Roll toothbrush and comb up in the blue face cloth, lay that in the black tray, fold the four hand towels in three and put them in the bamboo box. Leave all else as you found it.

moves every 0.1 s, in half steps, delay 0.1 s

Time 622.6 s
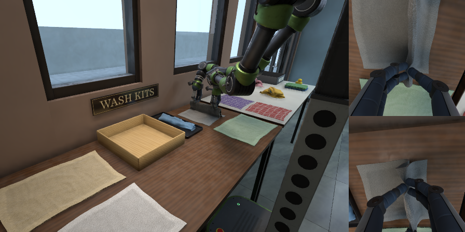C524 R542611579501600500564500576000t500492645i512506646m488507646e615543533 L572611553501600500564500577000t500511645i512494646m488496646e573547453

R478476475 L481478473
R478476478 L482480475
R482478480 L484482476
R485480482 L488484481
R486484485 L490486482
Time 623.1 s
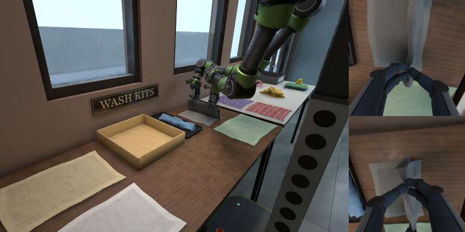C524 R538607575501600500565500576000t500492645i512506646m488507646e614543531 L569607549501600500564500577000t500511645i512494646m488496646e573549450

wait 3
R498496499
hold
hold
R496498495 L497502493
R492502490 L494504490
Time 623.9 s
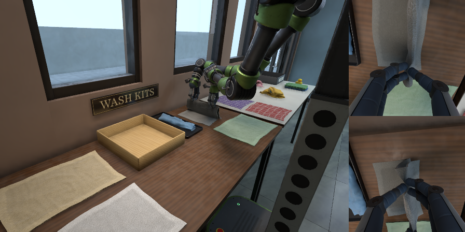C524 R537606573501600500564500576000t500492645i512506646m488507646e613544530 L567606547501600500564500577000t500511645i512494646m488496646e572549448

R488506486 L490508485
R485508482 L488510481
R482508480 L486512477
R479510476 L484514476
R479512476 L482516475
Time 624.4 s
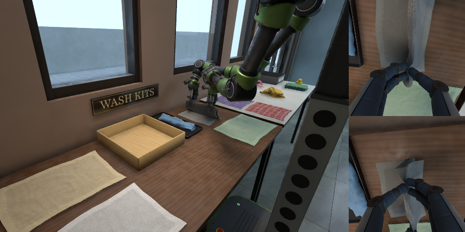C524 R534608570501600500564500576000t500492645i512506646m488507646e613544529 L565608544500600500564500577000t500511645i512494646m488496646e572550446

R479514476501498503500 L482516475
R479514473 L482516475
R479514473 L481516473499500502500
R480514474 L481518473
R479516476 L483518474
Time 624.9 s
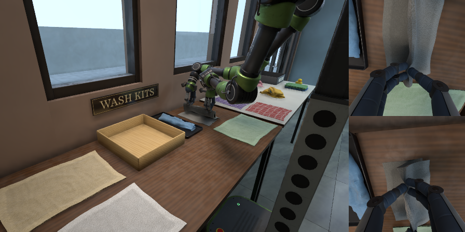C524 R530611564500600500564500577000t500492645i512506646m488507646e611543528 L560611539500600500564500577000t500511645i512494646m488496646e571552442

R479516476 L482518475
R481518477 L482520475
R481518477 L482522475
R481520477 L484522476
R481518477 L484520476
